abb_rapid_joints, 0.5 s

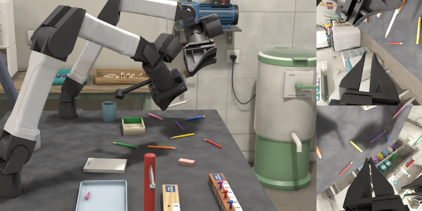R joints 42 25 89 23 76 36, 397 93 105, 33 63 -71, -31 78 55, 5. L joints -2 29 70 61 31 15, 475 161 199, 21 -85 -49, 3 50 -86, 15. Camera 476 -1400 540, -6 96 -28, 100 7 1
T_ROB_R: MoveAbsJ [41.9,25.1,88.7,23.1,75.6,35.8], vmax, fine, tool0;
T_ROB_R: g_MoveTo 5.0;
T_ROB_L: MoveAbsJ [-1.8,28.6,70.4,60.7,31.4,14.8], vmax, fine, tool0;
T_ROB_L: g_MoveTo 15.5;

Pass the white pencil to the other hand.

T_ROB_R: MoveAbsJ [49.1,31.2,77.2,34.5,82.3,20.5], vmax, fine, tool0;
T_ROB_R: g_MoveTo 0.4;
T_ROB_L: MoveAbsJ [-2.5,28.3,70.4,60.9,29.2,14.8], vmax, fine, tool0;
